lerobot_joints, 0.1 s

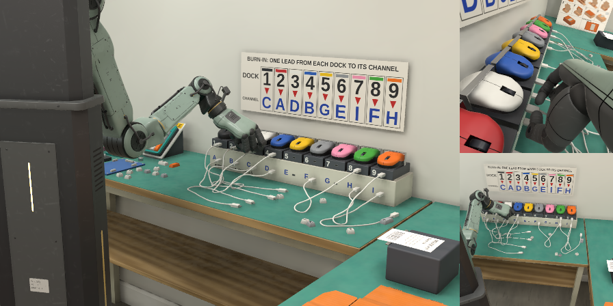R joints 23 16 97 -41 -94 96, 546 -357 88, 34 -23 -91, -53 -85 2, 5, tips 21 39 128, 25 73 130, 8 54 75, -14 52 67. Torso joints 635. Base. Camera -1299 -671 552, 95 20 -24, 21 -98 0
{"j1.pos": 23.5, "j2.pos": 16.0, "j3.pos": 96.9, "j4.pos": -41.2, "j5.pos": -93.6, "j6.pos": 96.2, "grip.pos": 4, "thumb_x.pos": 21.1, "thumb_y.pos": 39.5, "thumb_z.pos": 127.6, "index_x.pos": 24.5, "index_y.pos": 72.7, "index_z.pos": 130.4, "middle_x.pos": 7.8, "middle_y.pos": 54.0, "middle_z.pos": 75.4, "ring_x.pos": -13.7, "ring_y.pos": 52.0, "ring_z.pos": 67.1, "t1.pos": 635.3, "forward.pos": 0.0, "left.pos": 0.0, "turn_left.pos": 0.0}

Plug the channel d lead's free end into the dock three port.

{"j1.pos": 23.4, "j2.pos": 15.9, "j3.pos": 99.5, "j4.pos": -41.3, "j5.pos": -95.6, "j6.pos": 94.6, "grip.pos": 5, "thumb_x.pos": 21.1, "thumb_y.pos": 38.5, "thumb_z.pos": 128.1, "index_x.pos": 24.0, "index_y.pos": 73.9, "index_z.pos": 130.3, "middle_x.pos": 7.8, "middle_y.pos": 52.9, "middle_z.pos": 79.9, "ring_x.pos": -13.7, "ring_y.pos": 50.5, "ring_z.pos": 71.1, "t1.pos": 635.3, "forward.pos": -0.2, "left.pos": 0.0, "turn_left.pos": 0.0}
